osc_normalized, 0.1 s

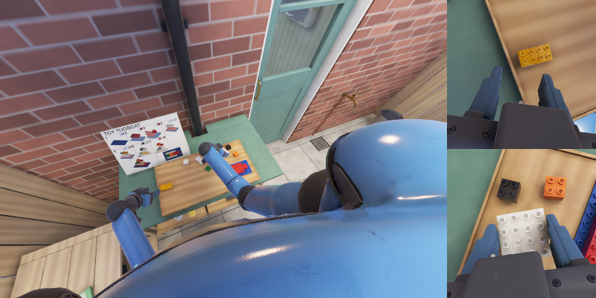R 567 -206 85, 28 -51 -81, -88 -47 0, 63. L 450 235 124, 50 -29 -82, -50 -87 0, 50. Base. Camera 96 -25 897, 50 -20 -84, -37 -93 0

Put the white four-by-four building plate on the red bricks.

[-0.078, -0.010, 0.013, -0.007, 0.012, 0.182, -0.13, 0.000, 0.000, 0.000, 0.000, 0.000, 0.000, -0.05, 0.000, 0.000, 0.000]
